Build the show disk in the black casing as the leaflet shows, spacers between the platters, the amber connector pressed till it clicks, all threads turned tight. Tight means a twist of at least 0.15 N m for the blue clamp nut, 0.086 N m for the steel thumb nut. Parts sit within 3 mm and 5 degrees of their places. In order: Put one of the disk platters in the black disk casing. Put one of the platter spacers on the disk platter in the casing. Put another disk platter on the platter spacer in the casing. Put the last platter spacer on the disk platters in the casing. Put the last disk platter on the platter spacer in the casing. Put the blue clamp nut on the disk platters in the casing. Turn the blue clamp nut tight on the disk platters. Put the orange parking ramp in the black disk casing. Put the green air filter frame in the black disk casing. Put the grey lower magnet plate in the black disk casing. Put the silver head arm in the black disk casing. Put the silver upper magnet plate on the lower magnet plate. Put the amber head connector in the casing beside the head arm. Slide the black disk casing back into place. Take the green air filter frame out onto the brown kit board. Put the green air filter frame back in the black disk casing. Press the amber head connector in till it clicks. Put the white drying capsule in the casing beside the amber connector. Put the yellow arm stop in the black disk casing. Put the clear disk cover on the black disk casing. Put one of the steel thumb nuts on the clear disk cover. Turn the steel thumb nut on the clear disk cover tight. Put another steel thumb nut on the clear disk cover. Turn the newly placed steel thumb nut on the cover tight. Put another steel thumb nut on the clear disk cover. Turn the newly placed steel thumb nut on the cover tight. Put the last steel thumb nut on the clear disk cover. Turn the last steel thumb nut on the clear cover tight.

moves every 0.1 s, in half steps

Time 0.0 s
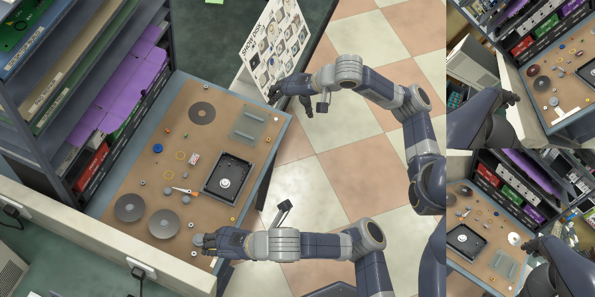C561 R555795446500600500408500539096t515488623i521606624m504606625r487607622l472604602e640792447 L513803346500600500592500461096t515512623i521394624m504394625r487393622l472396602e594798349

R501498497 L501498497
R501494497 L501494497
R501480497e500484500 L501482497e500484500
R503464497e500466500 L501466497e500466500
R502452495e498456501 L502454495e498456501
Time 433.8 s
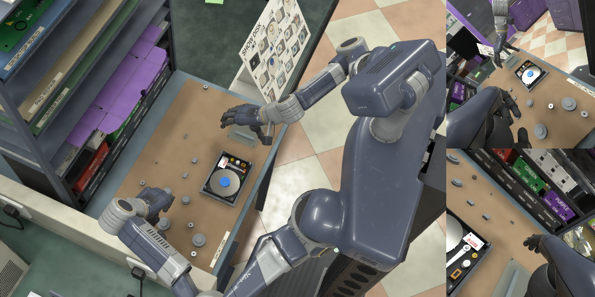C561 R526848459496600505407495537096t515479618i521614619m504614621r488615617l472611597e612800499 L466826376500600500442500419010t517471606i518435607m506457574r490460566l479461560e500784303

R535508572490510493500t500497498i500497501m500498500e565452516
R522518547494506496500t500495497i500499501m500499501e544472504
R510530522497504499500t500500499i500499500m500499500e520494495
R505526506t500504502i500499501m500499501e505504496
R503512501t500501501i500500501m500500501e499506498
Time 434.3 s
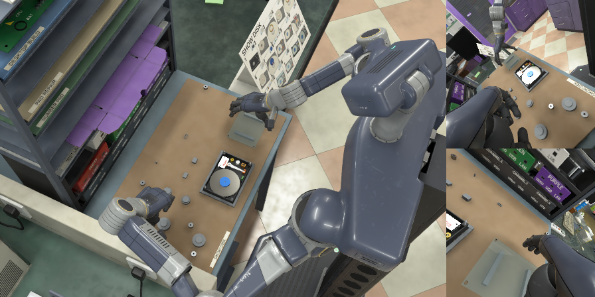C561 R532854470500600500410500543096t515479618i521612620m504613621r488614618l472611598e623794501 L466826376500600500442500419010t517471606i518435607m506457574r490460566l479461560e500784303

Rt500501500i500501500m500499500e497504499
Rt500505501i500497501m500498500
Rt500502501i500500499m500500499
Rm500501500
Ri500502499
R501498497
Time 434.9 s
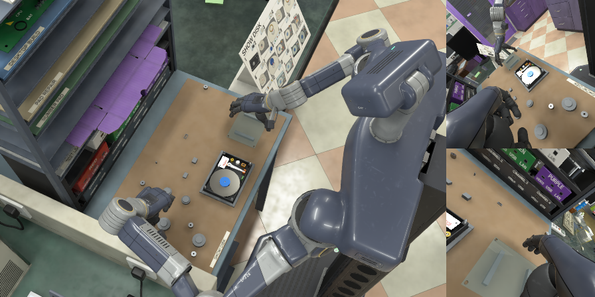C561 R532854470500600500410500543096t515481619i521612620m504613621r488614618l472611598e623794500 L466826376500600500442500419010t517471606i518435607m506457574r490460566l479461560e500784303

hold
hold
hold
R502514499
R501528497
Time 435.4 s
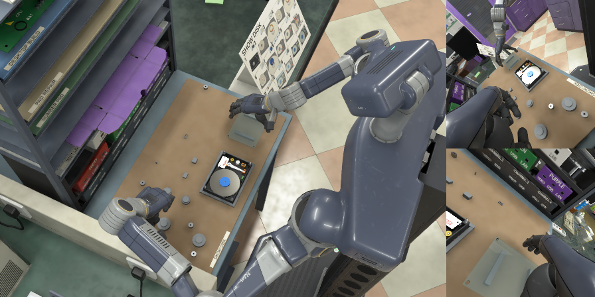C561 R532856470500600500410500543096t515481619i521613620m504613622r488614618l472611598e623795500 L466826376500600500442500419010t517471606i518435607m506457574r490460566l479461560e500784303

R501528497
R502520499
R502510499
R502504499
hold
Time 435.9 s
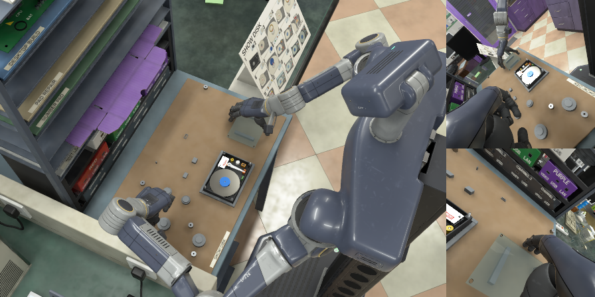C561 R531860470500600500410500543096t515481619i521613620m504613622r488614618l472611598e623797499 L466826376500600500442500419010t517471606i518435607m506457574r490460566l479461560e500784303

hold
Rt500504502i500496502m500496502r500495503l500492505
Rt500505503i500496503m500495503l500491506
Ri500496503m500495503r500494503l500493504
Rt500504502i500494503m500495502r500494502
Rt500504502i500492503m500495501r500494501l501496502
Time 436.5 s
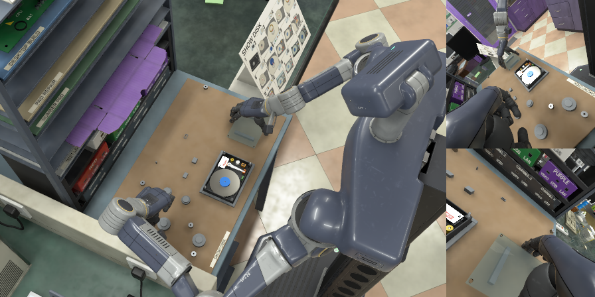C561 R531860470500600500410500543096t515486622i521608623m504607625r488607621l472600604e623797499 L466826376500600500442500419010t517471606i518435607m506457574r490460566l479461560e500784303

Rt500504502m500495501l500495503
Rt500504501i500499500m500495500r500495500l500495503
Rt500499500i500501500m500495500r500495500l500496502
Rm500495500r500501500l500496501
Rt500505501i500498500m500501500r499500500l500505498
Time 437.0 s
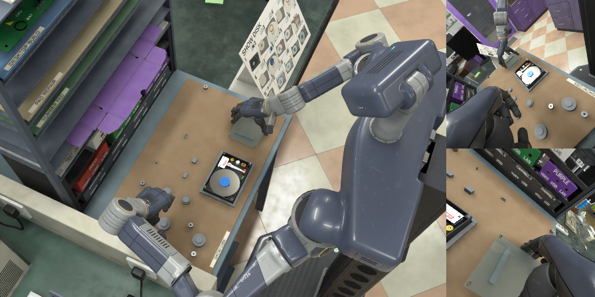C561 R531860470500600500410500543096t515485622i521604625m504600625r488601622l473593608e623797499 L466826376500600500442500419010t517471606i518435607m506457574r490460566l479461560e500784303

Rt500508502i500497501r500499500
R502498499i500497501m500501500r500499500l500504498
Rt499508503i500494501m500495500l500498501
Rm500494500
Rm500495500
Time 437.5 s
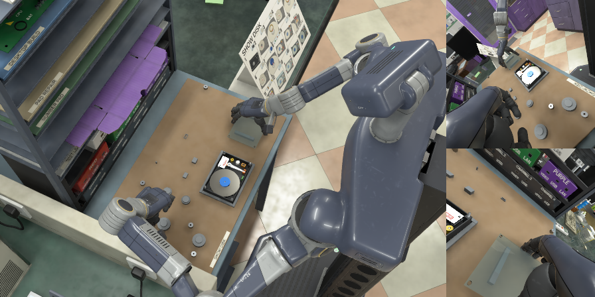C561 R531860470500600500410500543096t515488623i521602625m504601625r488602621l473595607e623797499 L466826376500600500442500419010t517471606i518435607m506457574r490460566l479461560e500784303

Ri500496501
hold
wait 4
R502492499
R502484499
R500470496
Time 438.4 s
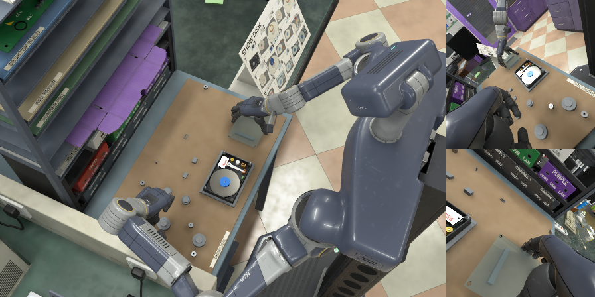C561 R531858470500600500410500543096t515488623i521602625m504601625r488602621l472595607e623796499 L466826376500600500442500419010t517471606i518435607m506457574r490460566l479461560e500784303

R496462486
R484470457
R472482425e425546486
R462490403e403560472
R459496396e398568455
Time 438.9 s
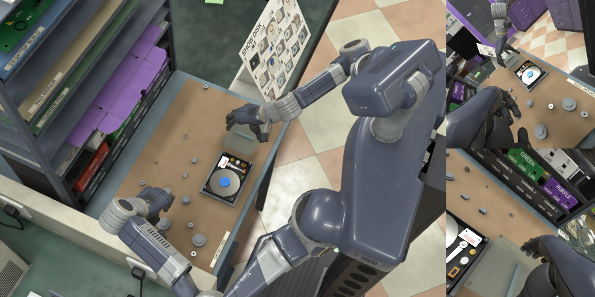C561 R525852455500600500410500543096t515488623i521602625m504601625r488602621l472595607e609804496 L466826376500600500442500419010t517471606i518435607m506457574r490460566l479461560e500784303

R460498395500502500500e399566439
R463498396e406558429
R465500401e416544428
R469500413e428532434
R477500436e446518450
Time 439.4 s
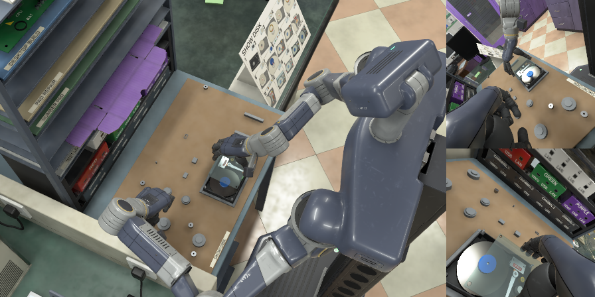C561 R515852428500600500410500544096t515488623i521602625m504601625r488602621l472595607e585819478 L466826376500600500442500419010t517471606i518435607m506457574r490460566l479461560e500784303

R486500456e463508468
R494498478
hold
hold
hold
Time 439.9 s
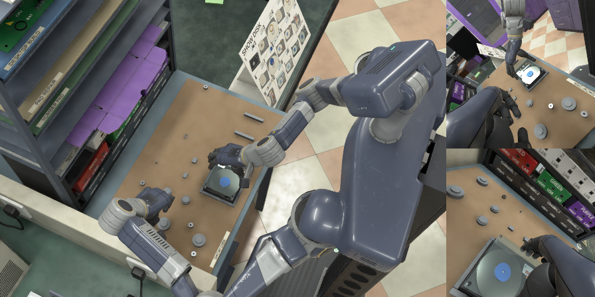C561 R512852422500600500410500544096t515488623i521602625m504601625r488602621l472595607e580820474 L466826376500600500442500419010t517471606i518435607m506457574r490460566l479461560e500784303

hold
R500506500497500499500
R499512498494500496500
R500508500
R503502501
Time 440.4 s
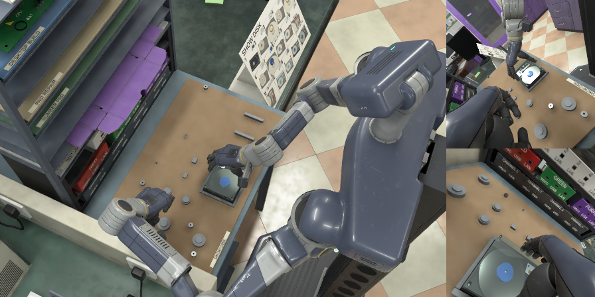C561 R512854422502600497410503544096t515488623i521602625m504601625r488602621l472595607e580820474 L466826376500600500442500419010t517471606i518435607m506457574r490460566l479461560e500784303

R503502501
hold
R503502501
R503504501
R503504501
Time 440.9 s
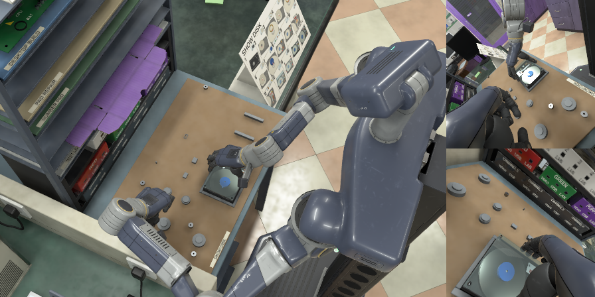C561 R512855422502600497410503544096t515488623i521602625m504601625r488602621l472595607e581820474 L466826376500600500442500419010t517471606i518435607m506457574r490460566l479461560e500784303

R503504501
R503506501
R503506501
R502504499
R502504499
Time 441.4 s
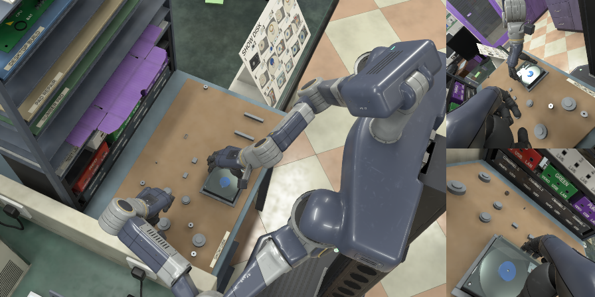C561 R512856422501600497410502544096t515488623i521602625m504601625r488602621l472595607e582821474 L466826376500600500442500419010t517471606i518435607m506457574r490460566l479461560e500784303

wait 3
R503500501t500504501i500498500m500498500
Rt501500500i500499500m500499500
Rt500499499i500502500m500502500r500502500l500501499
Rt500497498i500500501m500503500r500503500l500503499
Rt499495498i500502500m500504500r500505500l500504498
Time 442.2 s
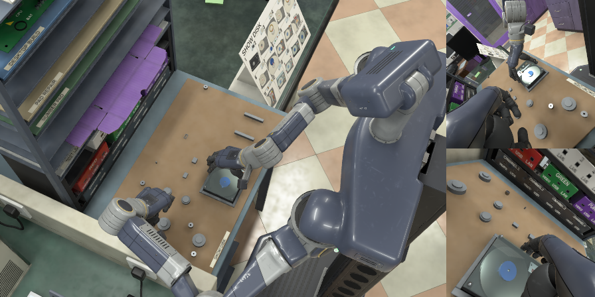C561 R512857422501600497410503544096t515485622i521603625m504603625r488604622l473595607e582821474 L466826376500600500442500419010t517471606i518435607m506457574r490460566l479461560e500784303

Rt500493496i500509496m500510497r500509497l500507497
Rt500497498l499513492
Ri500508496
Rt500502501i500507497
Ri500506497
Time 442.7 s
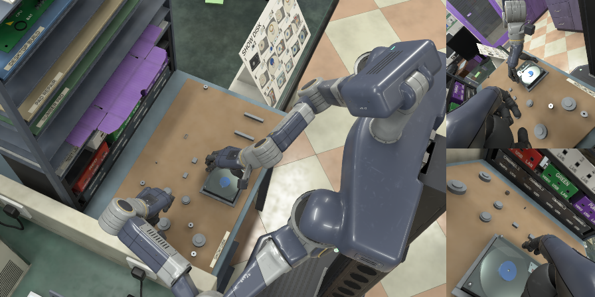C561 R512857422502600497410503544096t515482620i521611622m504612622r487613619l472605601e582821474 L466826376500600500442500419010t517471606i518435607m506457574r490460566l479461560e500784303

R503496501l499505497
R503488501i500501499
R503480501i500503498l500503498
R503472501l500501499
R503468501
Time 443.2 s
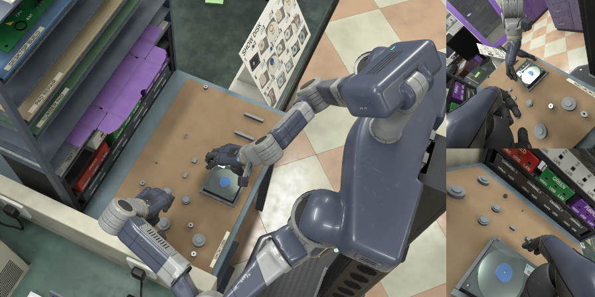C561 R512853422501600497410502544096t515482620i521610622m504612622r487613619l472609599e581820474 L466826376500600500442500419010t517471606i518435607m506457574r490460566l479461560e500784303

R503466501l500501499
R502474499l499503498
R503488501
hold
Rl500500499
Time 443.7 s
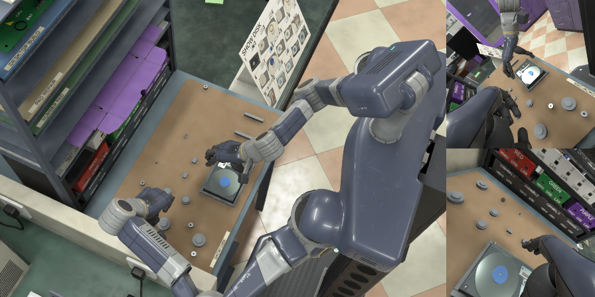C561 R512847422501600497410503544096t515482620i521610622m504612622r488613619l471610598e578820473 L466826376500600500442500419010t517471606i518435607m506457574r490460566l479461560e500784303

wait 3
Rl500502498
hold
hold
Rl499502498 Lt500501502i500499503m500500501
Lt501507509i499491511m499499510
Lt502518516i501476517m498485534
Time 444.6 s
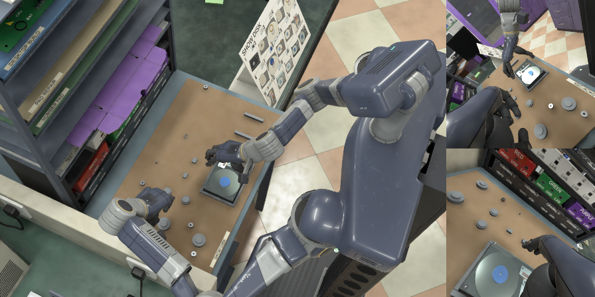C561 R512848422502600497410503544096t515482620i521610622m504612622r488613619l473606601e578820473 L466826376500600500442500419011t517471607i517435609m506457575r490460566l479461560e500784303

Rl500502498 Lt500530516i504465513m499463547
Lt498531508i504472505m501443538
Lt498524501i505487500m502456517
Lt497512498i504494499m501474502
Rl499503498 Lt498505499m500488500
